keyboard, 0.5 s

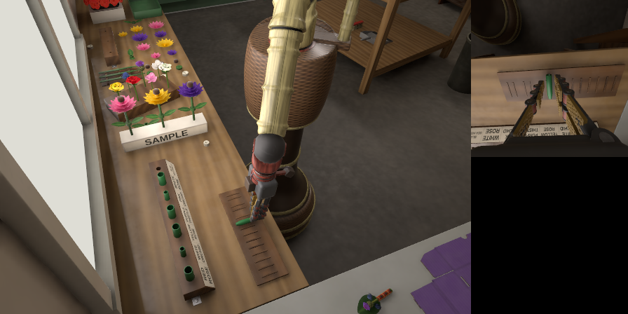R 64 863 574, -8 100 -2, 33 0 -94, 24. Base. Camera 1772, 0 73 68, 100 0 0

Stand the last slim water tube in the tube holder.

> f23
